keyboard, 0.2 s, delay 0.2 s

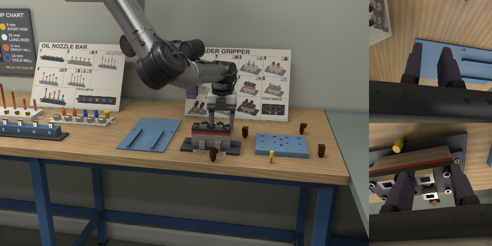R 125 482 1276, 1 100 0, 98 -1 -19, 56. L 28 448 1487, 0 100 0, -19 0 -98, 26. Base. Camera 573, 0 36 93, 100 0 0

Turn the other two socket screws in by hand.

R> a1 s16 x2
